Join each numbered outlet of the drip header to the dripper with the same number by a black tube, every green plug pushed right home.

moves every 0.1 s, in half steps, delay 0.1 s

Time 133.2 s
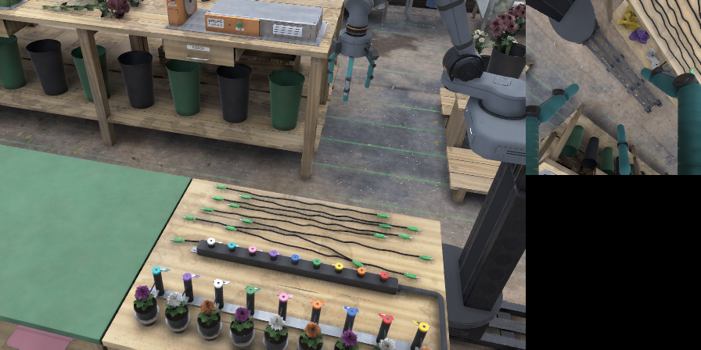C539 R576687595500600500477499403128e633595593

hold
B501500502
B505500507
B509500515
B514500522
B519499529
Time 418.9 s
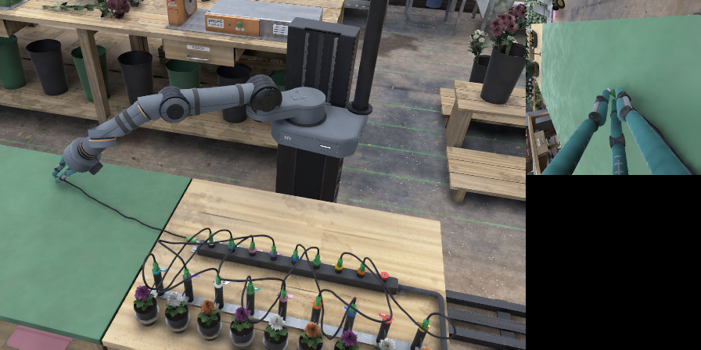C539 R333753557432570520558535574015e437682560

R499498537499508497500
R499498525499506497500
R500498515
hold
hold
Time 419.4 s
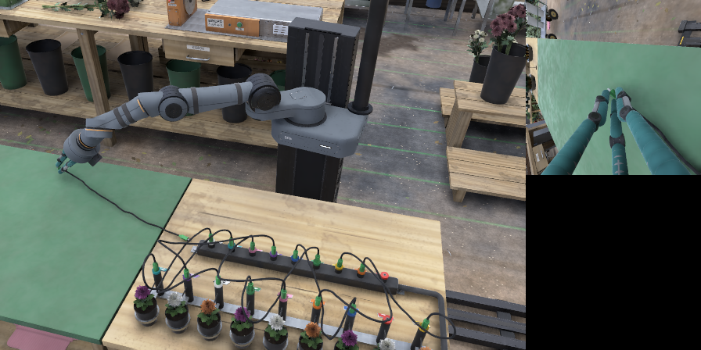C539 R333752567435572524564534569015e436684564

R500500500
hold
hold
R509490497
R523478494
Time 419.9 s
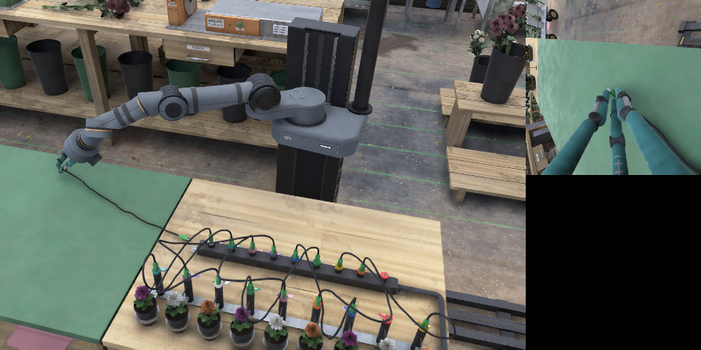C539 R333752567435572524564534569015e436684564

R541462490499500497500
R557452491497502495500
R571440488496504492500
R579434487497504491500
R585432482499504491500
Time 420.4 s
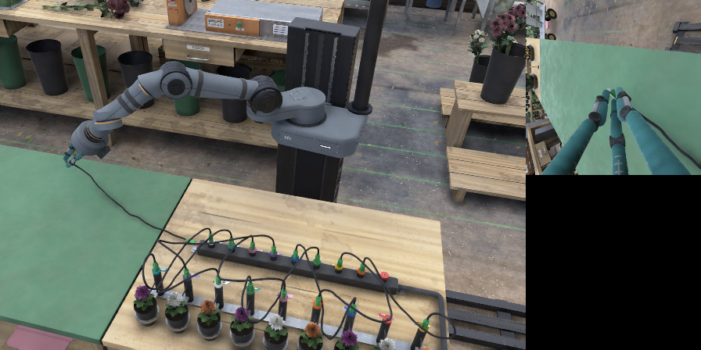C539 R344741564436574523565534568015e441660561

R587434483499506491500
R588438479498506493500
R589442477496506492500
R591444476496508492500
R591448476499508491500
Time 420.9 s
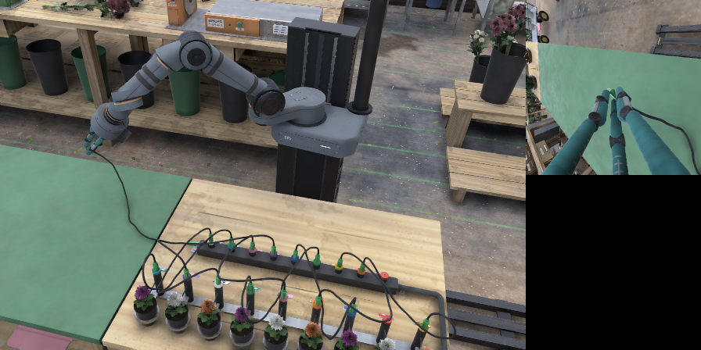C539 R367724559441578523569533565015e458636558

R592452472499508491500
R593456470496508492500
R594458466496508492500
R597460465498508493500
R597464465498508493500
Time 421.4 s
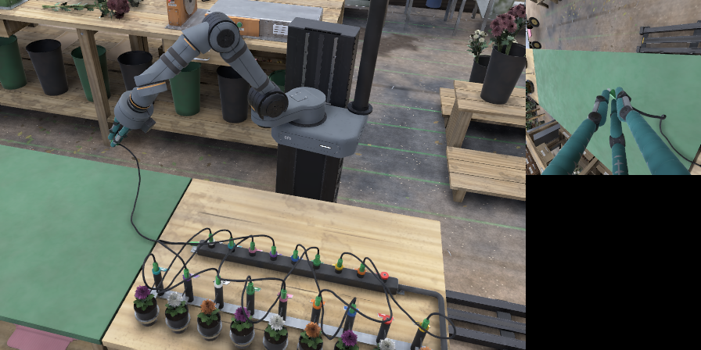C539 R392711551447581523574531559015e478622557

R597466463498510493500
R597466463498510493500
R595466463498510493500
R597466463496510492500
R597466463496508492500
